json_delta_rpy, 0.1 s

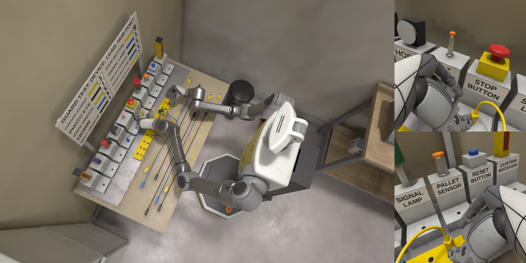R 679 -231 95, 46 53 -72, 77 -64 2, 21, tips 14 25 134, 16 77 135, 7 47 74, -11 45 67. L 763 -37 114, 46 -52 -72, -76 -64 -2, 21, tips 14 -25 134, 17 -77 135, 7 -47 74, -11 -45 67. Base. Camera 341 439 1580, 4 -34 -94, -91 -40 10

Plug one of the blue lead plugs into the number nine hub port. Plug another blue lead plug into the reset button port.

{"right": {"position": {"x": -3.7, "y": -4.5, "z": 14.2}, "rotation": {"roll": -4.2, "pitch": 1.3, "yaw": 1.4}, "grip": 0.21, "middle": {"middle_x": 0.0, "middle_y": 0.5, "middle_z": 2.3}}, "left": {"position": {"x": -8.8, "y": 13.1, "z": 17.7}, "rotation": {"roll": 4.6, "pitch": 1.8, "yaw": -1.4}, "grip": 0.21, "middle": {"middle_x": 0.8, "middle_y": 0.0, "middle_z": 1.2}, "ring": {"ring_x": 0.6, "ring_y": 1.4, "ring_z": 0.8}}}
